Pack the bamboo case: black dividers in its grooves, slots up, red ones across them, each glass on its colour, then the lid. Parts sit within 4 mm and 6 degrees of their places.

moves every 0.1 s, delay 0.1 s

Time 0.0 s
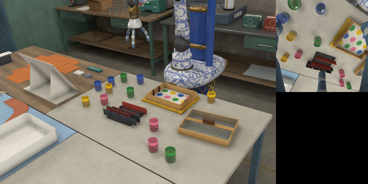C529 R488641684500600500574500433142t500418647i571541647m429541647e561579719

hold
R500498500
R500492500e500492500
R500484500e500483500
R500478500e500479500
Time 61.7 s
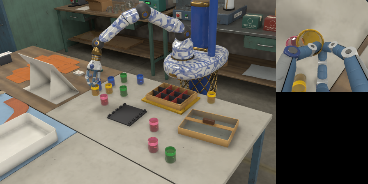C529 R420687631478591464415500553000t500490646i506504645m495504646e503589669

R552501500501487498500
R553501501500488498500
R552500502500488498500
R552500503501487498500
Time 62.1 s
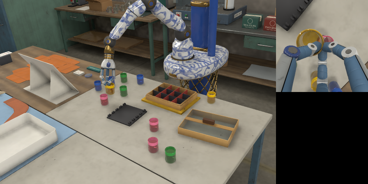C529 R447687631487591461406501534000t500490646i506504645m495504646e514575675

R552501503501487498500
R552503503500488498500
R551505504500488498500
R551506505501487499500
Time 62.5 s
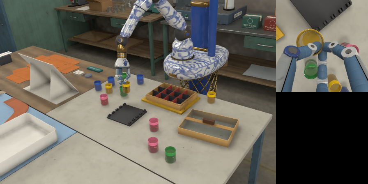C529 R470688631496591460401503516000t500490646i506504645m495504646e522568679

R551507505501487499500
R551508505500488498500
R549508506500489498500
R541507505501490499500
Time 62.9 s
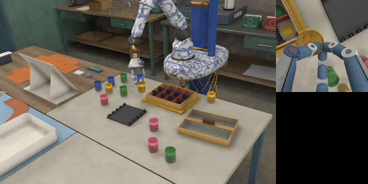C529 R493691633504592460400504498000t500490646i506504645m495504646e527564682

R531506504501492499500
R518504502500495499500
R507501501
hold
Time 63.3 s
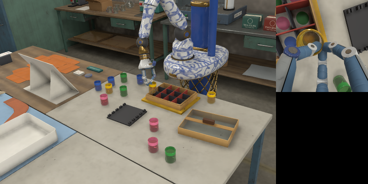C529 R504693634508592461401504488000t500490646i506504645m494504646e528563683

hold
R499506501499500497500
R500511501499500495500
R500511501499500496500
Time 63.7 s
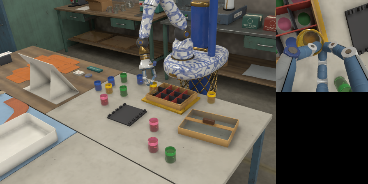C529 R505695634511591461401507488000t500490646i506504645m494504646e524565683

R500509500
R500513500
R500518500
R499517500
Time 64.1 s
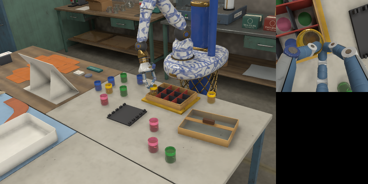C529 R505699634514591460401509488000t500490646i506504645m494504646e520568683

R499512500
R501507500
R500505501t500509495i490494493m511493493
Rt500503499i496498498m504497498
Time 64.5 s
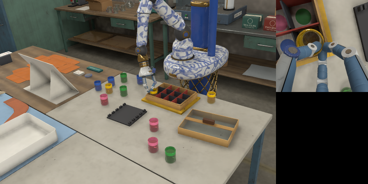C529 R505706634514591460401509488000t500490646i506504645m495504646e513573683

R500500500t500499500i500501500m499500500
Rt500499500i501501500m498501500
Rt500499500i501501500m498501500
Rt500498500i502501500m498501500
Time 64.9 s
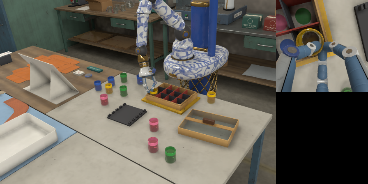C529 R505706634514591460401509488004t500488647i508505646m493506646e513573683

Rt500497500i502501500m497501500
Rm498501500
Rt500499500i503501500m497501500
Rm497501501
Ri503501501
hold
Rm499500500
Rm499500500
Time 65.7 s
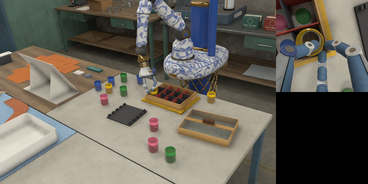C529 R505706634514591460401509488013t500485647i512507647m488507647e513573683

hold
R500497500
R500486500
R503474499t500498500i502501500m498501500
R512469496502500501500t500492500i507504500m493504500
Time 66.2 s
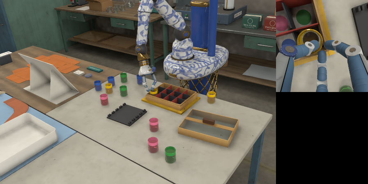C529 R505701634513591460401509488013t500485647i512507647m487507647e516571683

R522471492504499501500t500487500i512507500m488507500
R535482487505499501500t500483500i515509500m485508500
R545493483506499502500t500483500i515509500m485509500
R550498482507498502500i511506500
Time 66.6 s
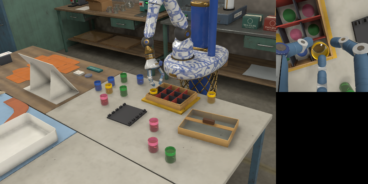C529 R517691629512593466401508487043t500470647i525515647m475514647e533562680

R551499482507498502500
R551501484507498503500
R552502487507498502500
R553503491507498502500
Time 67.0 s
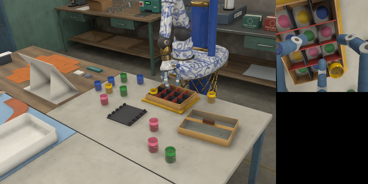C529 R541692621509597478401505484061t500461647i533519647m467519647e551560671

R553504494506498502500
R554505495506499502500
R554505497507499502500
R555505498507498503500
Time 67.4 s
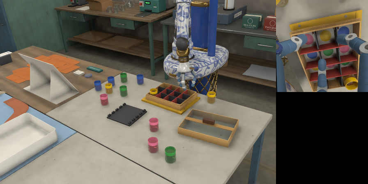C529 R564694618505599488402503483061t500461647i533519647m467519647e567561665

R555505498506498503500
R553506497506499502500
R550507498506499502500
R542506499505498502500e531511495
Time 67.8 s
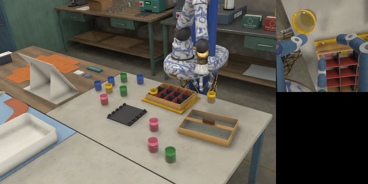C529 R584696617502600497402501481061t500461647i533519647m467519647e580564662

R530505499503499501500
R515503499
R504501500
hold
